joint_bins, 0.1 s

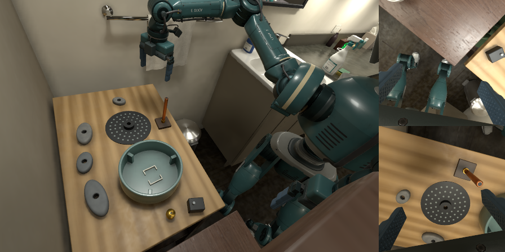R joints 40 125 -56 85 -63 83 147, 197 -670 239, 0 0 -100, 0 100 0, 110. L joints 114 1 -94 81 -65 90 -101, 410 -74 272, 0 0 -100, 0 -100 0, 110. Torso joints 388. Base. Camera 679 -277 640, -63 -25 -73, -56 81 20

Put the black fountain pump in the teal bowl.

128 128 129 128 128 128 129 255 128 128 128 128 128 128 127 255 128 126 115 134
